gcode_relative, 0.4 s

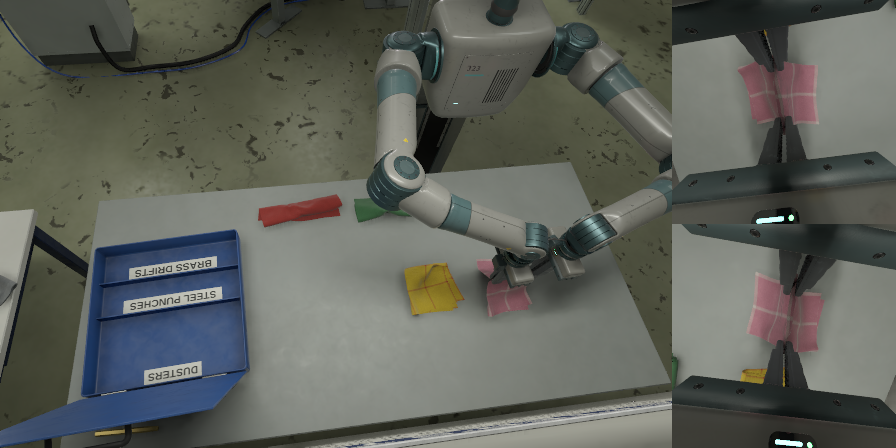R 614 -14 967, 0 9 -100, 100 5 0, 4. L 609 90 967, 0 -8 -100, -100 -5 0, 7. Base. Camera 943 -543 2045, -45 8 -89, 11 99 4

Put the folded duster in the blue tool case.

T1 G91 G1 X-0.7 Y0.4 Z37.0 A0.1 B0.0 C-1.0 S6.1
T2 G91 G1 X1.1 Y-0.4 Z36.6 A-0.2 B-0.1 C-1.3 S4.7
